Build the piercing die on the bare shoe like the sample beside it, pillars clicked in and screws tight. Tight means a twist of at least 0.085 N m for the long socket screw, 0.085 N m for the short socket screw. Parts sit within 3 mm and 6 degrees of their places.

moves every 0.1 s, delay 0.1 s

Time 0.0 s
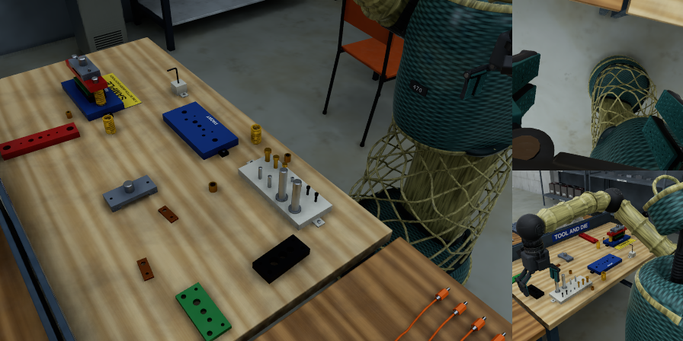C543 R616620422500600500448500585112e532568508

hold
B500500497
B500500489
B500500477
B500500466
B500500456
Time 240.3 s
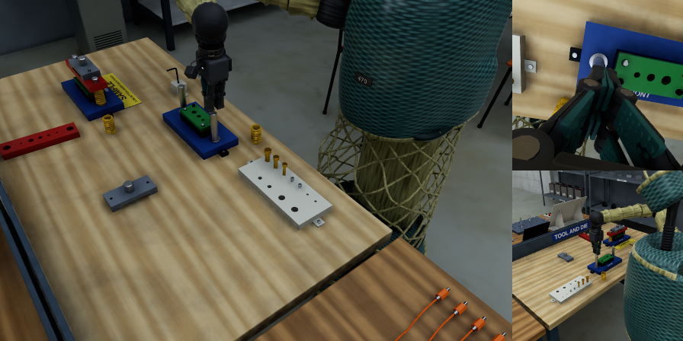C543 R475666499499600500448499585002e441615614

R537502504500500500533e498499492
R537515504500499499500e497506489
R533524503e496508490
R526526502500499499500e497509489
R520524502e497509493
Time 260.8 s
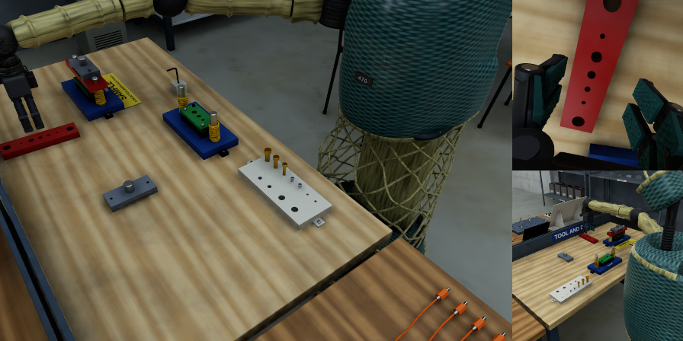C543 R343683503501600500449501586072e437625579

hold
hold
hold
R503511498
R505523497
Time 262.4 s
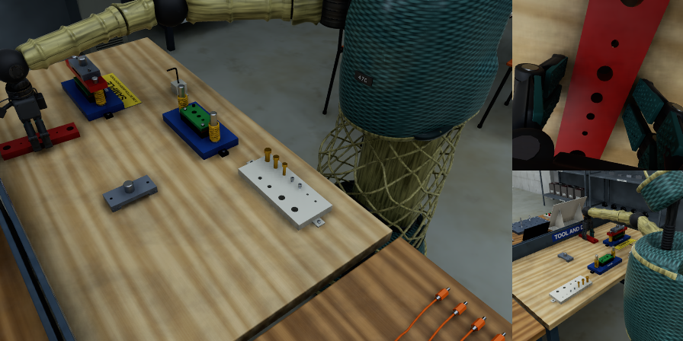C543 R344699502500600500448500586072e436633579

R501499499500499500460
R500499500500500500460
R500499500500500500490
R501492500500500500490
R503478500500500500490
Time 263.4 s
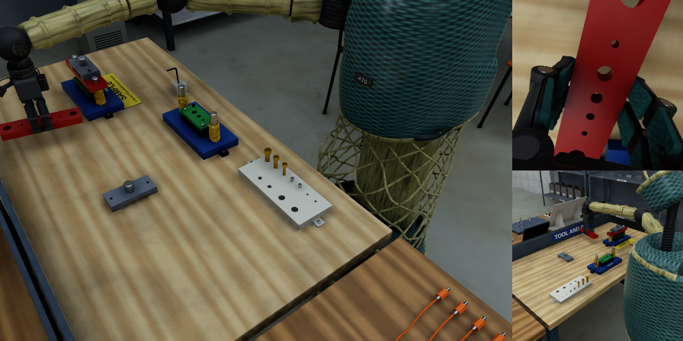C543 R352682503499600500460500592056e437625589

R536454503500518499500
R542462504500518500500
R548476506500518500500e505493533
R553489507500519499500e506500535
R555495507500519499500e506503533
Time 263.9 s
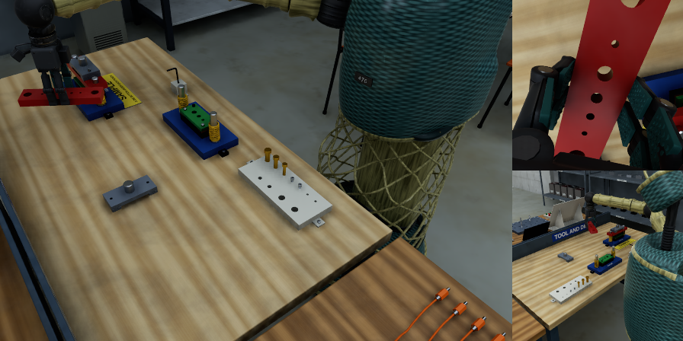C543 R373662506498600500493500600056e439616606

R556497507500518499500
R557497506499518499500
R557497506499518499500
R557498507500518499500e506502521
R556498507500519499500e506504520
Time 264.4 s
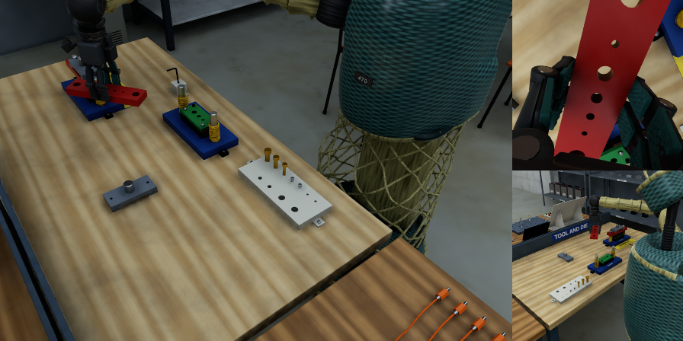C543 R402662509499600500528501596056e443617623

R557499507500519499500e506502518
R557499506500519499500e506499517
R557499506500518499500e505499514
R556499506500518499500e504500511
R554499507500518499500
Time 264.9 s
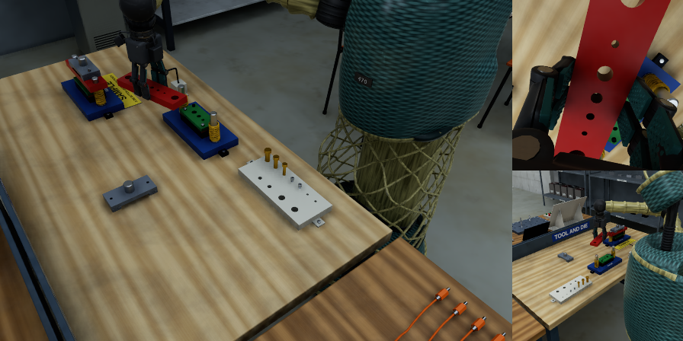C543 R432663513499600500560501580056e446618632

R551499506500517499500
R545500505500514499500
R534504503500510499500
R521509502500505499500e500504501
R511508501e499507499
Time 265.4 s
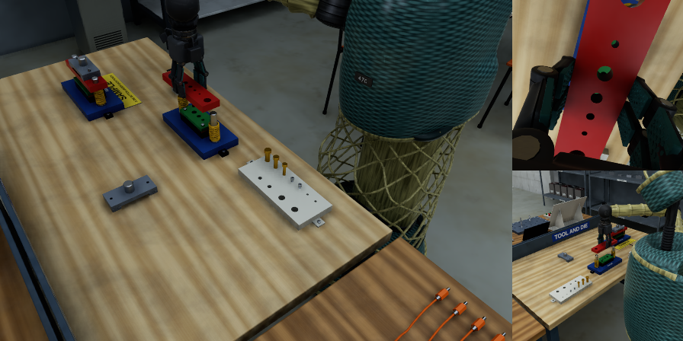C543 R457664516499600500580501561056e448616636

R504504500e500503501
hold
hold
hold
R501500500
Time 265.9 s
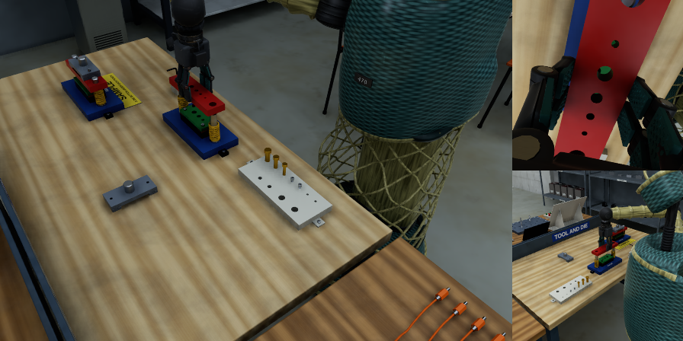C543 R460667517500600500580500560056e448618636

R501503500
R501503499
R501503499
R501503500
R501502500
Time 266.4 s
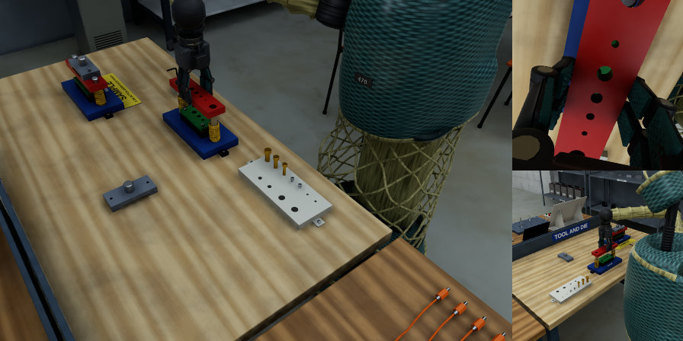C543 R460669517500600500580500560056e448618636

R501501500
hold
hold
hold
hold
R500509500
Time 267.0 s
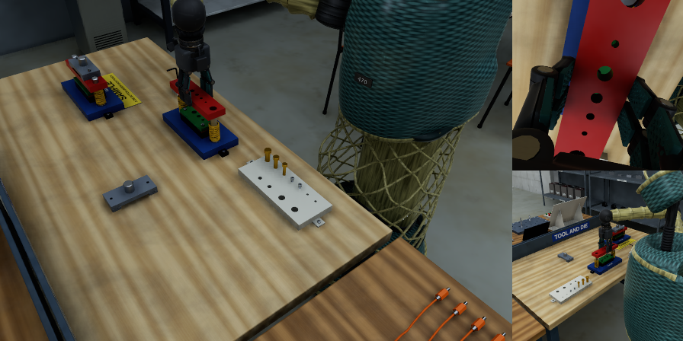C543 R460670517500600500580500560056e448619636

R500518500
R501515500
R501506499
R501502499
R501501500
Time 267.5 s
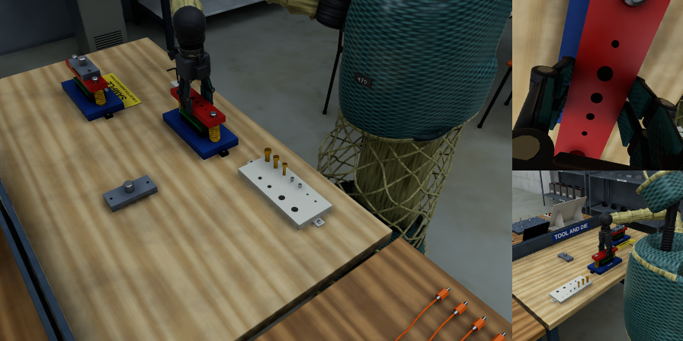C543 R459677517500600500580500560056e448620636

R501500500
hold
hold
R500500500500500500510
R500500500500500500506
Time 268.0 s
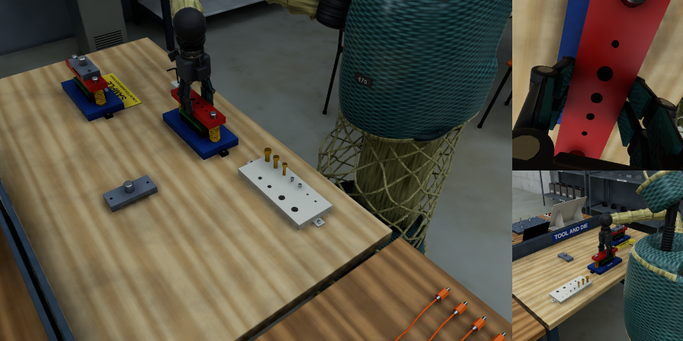C543 R460678517500600500580500560056e448621636

hold
hold
R501493500e500500501
R501480500e500497500
R505471495500498500500e498493495
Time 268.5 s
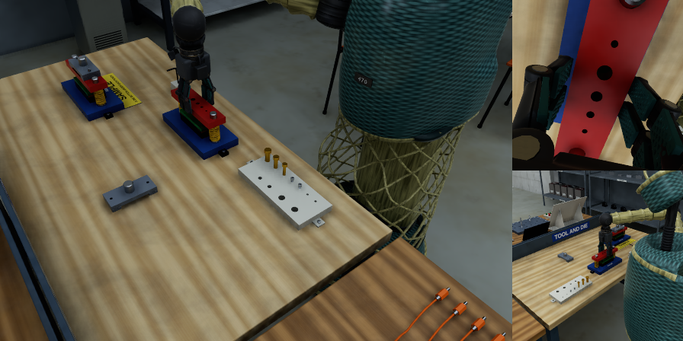C543 R460676517500600500580500560062e448621637

R512468488500494500500
R521476479500487500500
R530490471500479500500
R536499465501473500500e486493455
R537502464501472500500e487495451
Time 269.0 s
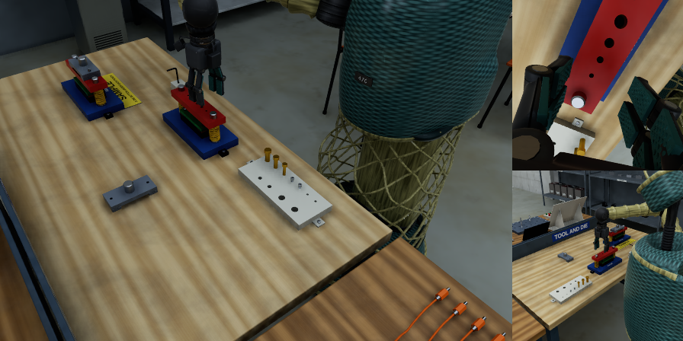C543 R470664507500600500563500577062e444615626

R537503464500472500500e490493450
R537503465499471500500e492496450
R537506465499471500500e494498448
R536511465500472500500e495500448
R535514465500471500500e497503447
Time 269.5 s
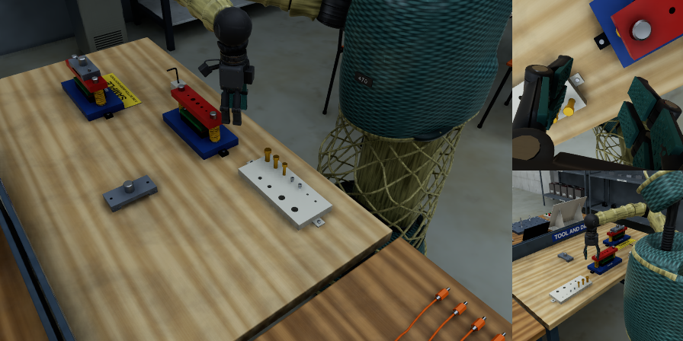C543 R490667487499600500514500599062e439612599

R535515466500471499500e499505448
R535516467500472499500e501508448
R533515468499473500500e504506450
R530514471499475500500e506507454
R526511475499479500500e506507461
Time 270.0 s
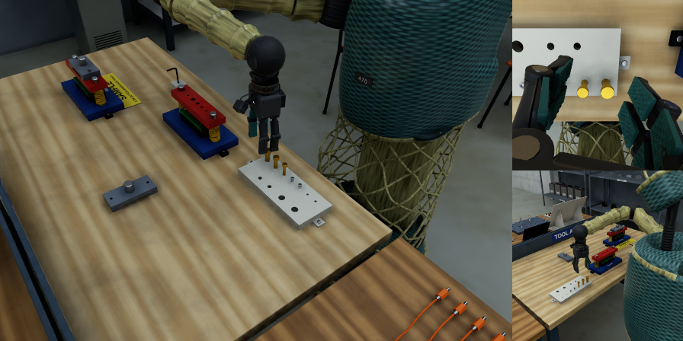C543 R508675469499600501462499592062e438614569

R521509480499483500500e505506470
R516508485500487500500e505503476
R510505491500492500500e503503486
R505501496
hold
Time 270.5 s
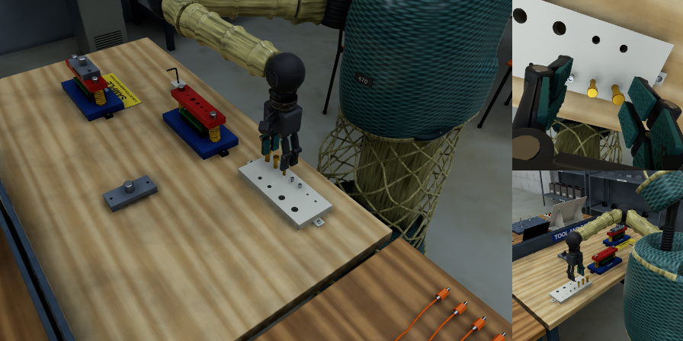C543 R517680460499600500440499580062e441617554

hold
hold
R502510501500500500460
R504518503
R503519503500500499500e499511500
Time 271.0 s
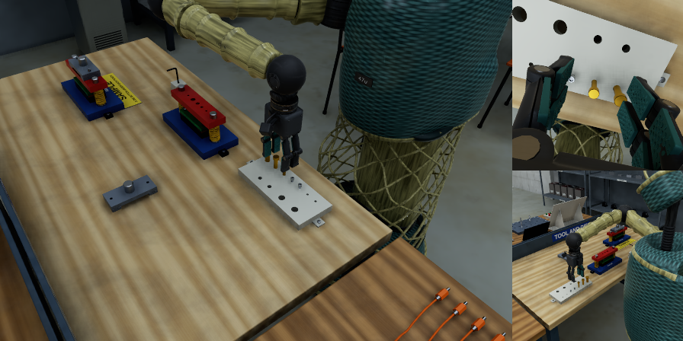C543 R517682461499600500440499580052e441617553

R502514501e499510500
R501508501e500507499
hold
hold
hold
hold
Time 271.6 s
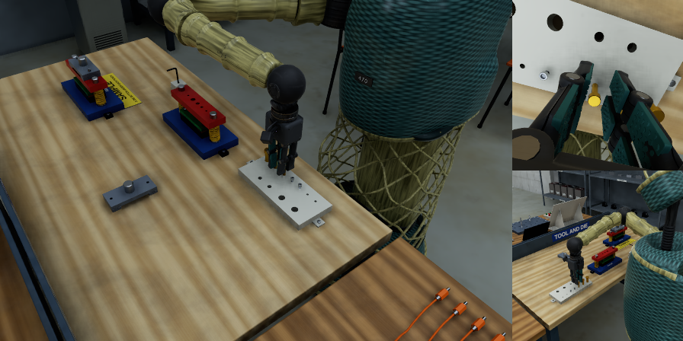C543 R518687461500600500440500580022e441621553

hold
hold
hold
R499500500
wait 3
R501500500500500500478
hold
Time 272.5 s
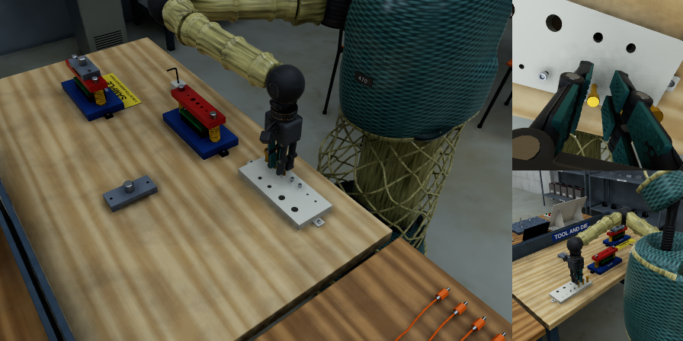C543 R518687461500600500440500580022e441621553

hold
hold
R500492500
R500479500e502489500
R500466500e502482502
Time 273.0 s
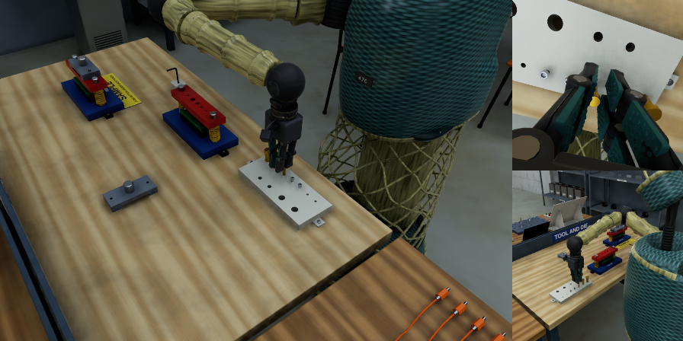C543 R518685462500600500440500580012e441620554

R500458500e502479503
R492458506e500479513
R478466518e496484531
R467474527500499500500e493491546
R463481532e493498551
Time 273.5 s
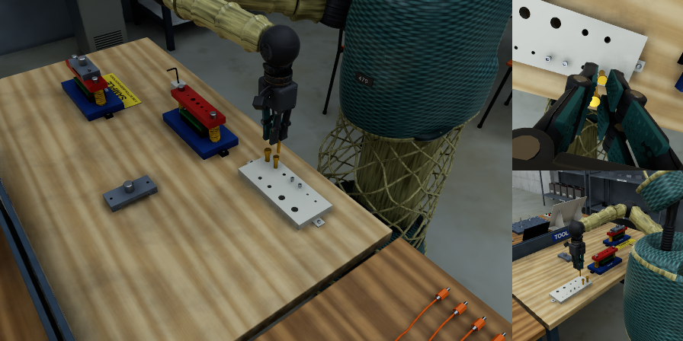C543 R512665467500600500440500580012e440610561

R461484532e495500552
R461486532e497501552
R461486532501499501500e499501551
R461486532e501502549
R461487532e503503549
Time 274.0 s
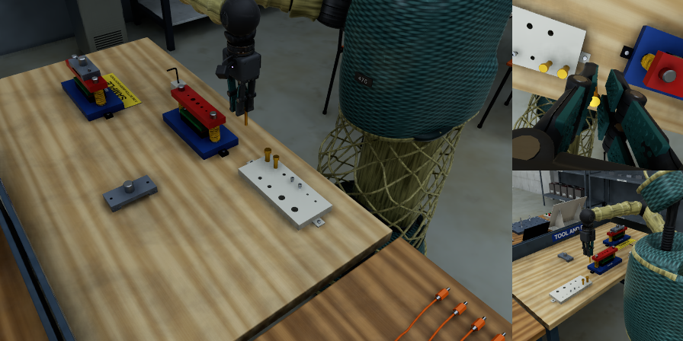C543 R490656485500600500438500579012e438611590

R461489532500499500500e505505548
R461491532e507505546
R460494532e508507544
R464498530501499501500e508508538
R470502525e507508531
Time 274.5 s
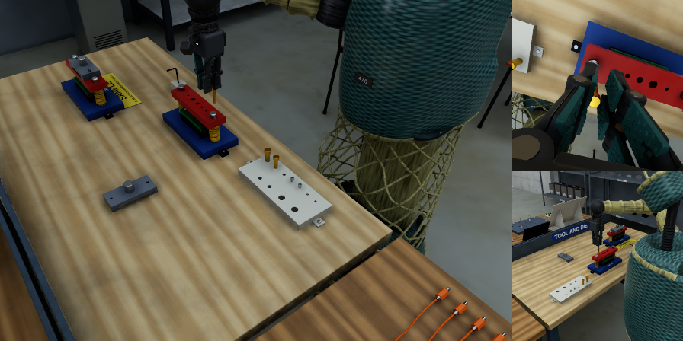C543 R469652502500600499438501578012e442614616

R479507517e505508522
R488513510
R495512504
hold
hold
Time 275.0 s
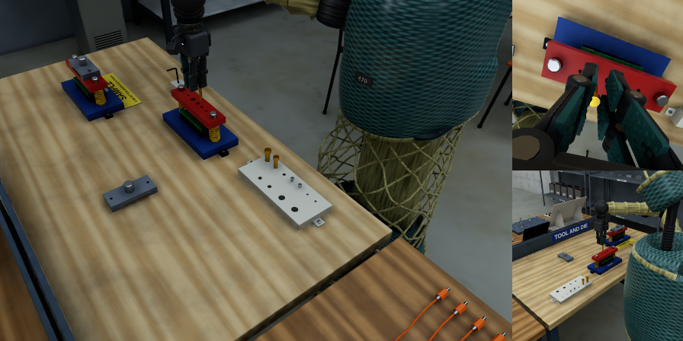C543 R461656509500600500437500578012e444618627

R501500499
hold
R500500500
R500500500
R501504500501500500500
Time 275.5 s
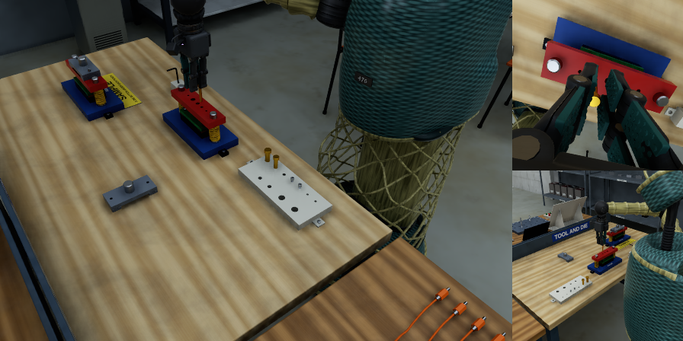C543 R461656509500600500437500578012e444618627

R501508499502500500500
R501508499
R500507500
R501505500
R501505500
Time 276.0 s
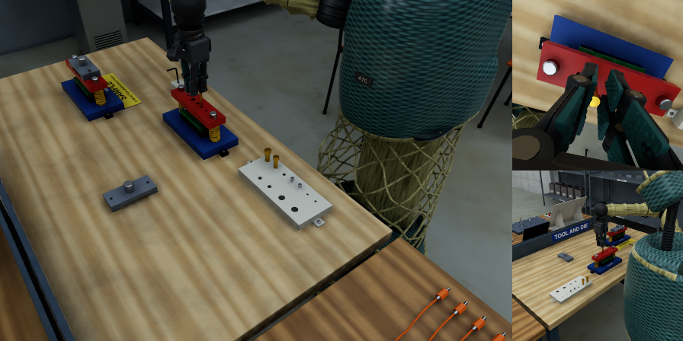C543 R461660509500600502437499578012e444618626

R501504499
R500504499
hold
hold
R501500500
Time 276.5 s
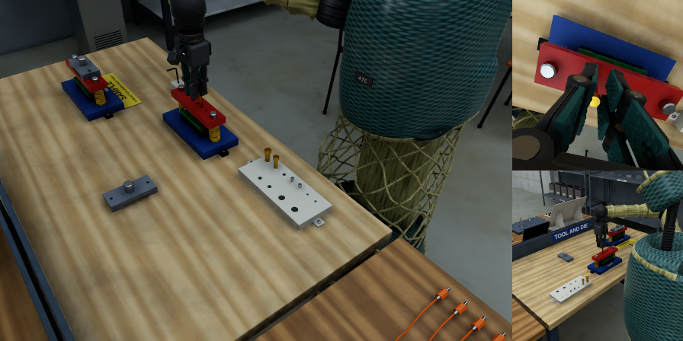C543 R461662509500600502437499578013e444619626

hold
hold
hold
R501508500
R501517500e499510502
R500521500
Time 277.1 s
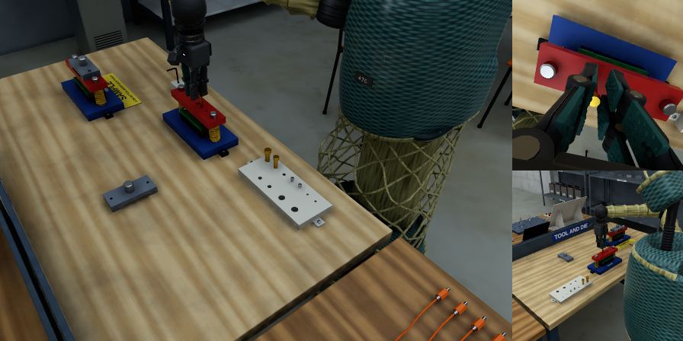C543 R461664509500600502437499578013e444619627

R500521500
R500514500
R501507500
R501504500
R500504499
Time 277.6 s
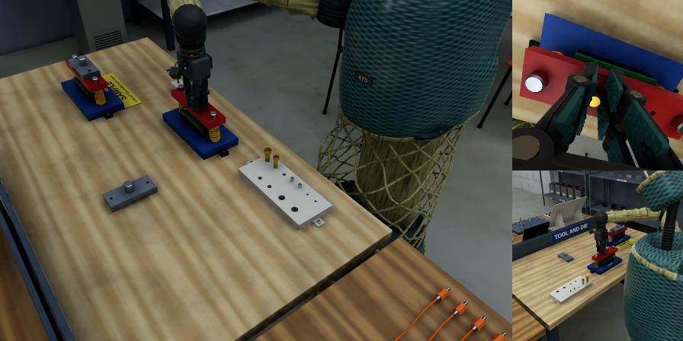C543 R461672509500600501437499578013e444623627

hold
hold
hold
R501500500500500500510
R501500500500500500508
hold
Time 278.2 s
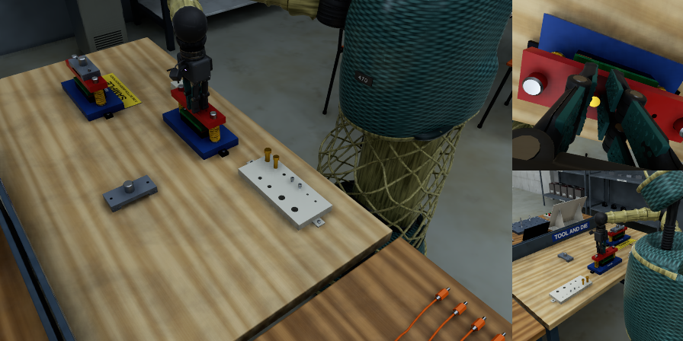C543 R461674509500600502437499578013e444623627

hold
R501492499
R502479498
R511475491500497500500e497492488
R526482480500491500500e493493473
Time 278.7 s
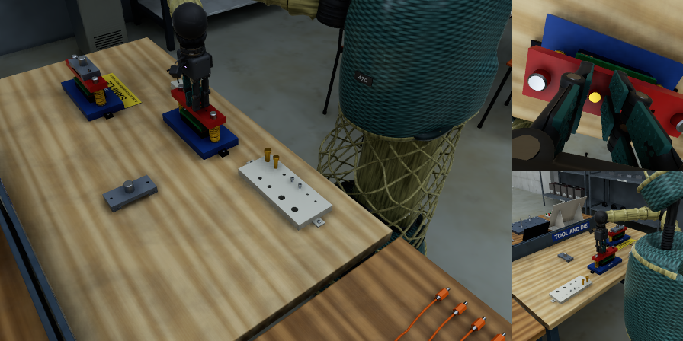C543 R461671509500600501437499578021e444621627

R537492470500486500500e490493461
R542498465500483500500e490492452
R543505466500482500500e491495451
R543509466499482500500e493499449
R542513467499482499500e495502449
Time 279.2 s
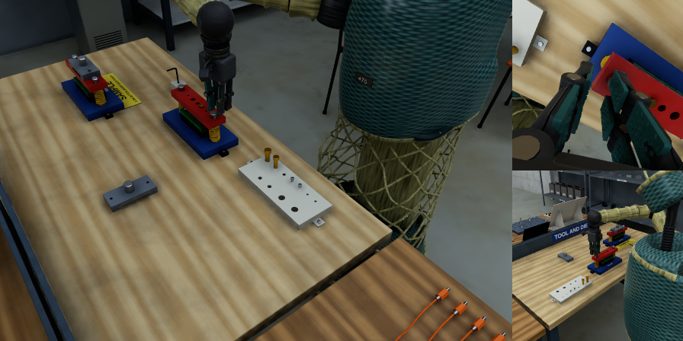C543 R480666494499600501419498559021e439618606

R542516467500481499500e496504448
R541517467500482499500e498505448
R541517468499483499500e501506448
R537515471499484500500e503508451
R532513474499486500500e504507457
